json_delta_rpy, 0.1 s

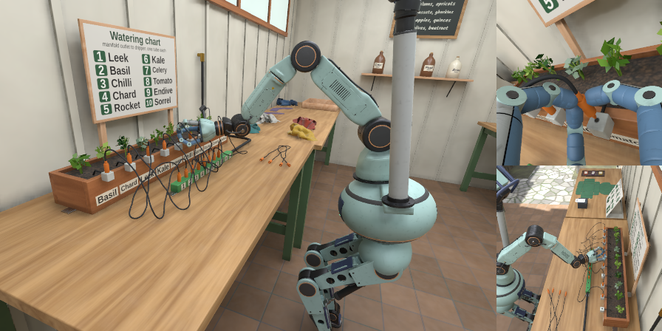R 676 217 153, 83 54 -14, 17 -49 -85, 7, tips 0 -10 131, 12 8 134, -9 0 131. Base. Camera 59 1074 418, 32 -88 -35, -93 -36 6

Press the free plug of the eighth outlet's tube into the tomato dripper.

{"arm": {"position": {"x": 0.8, "y": 0.7, "z": -2.0}, "grip": 0.00}}
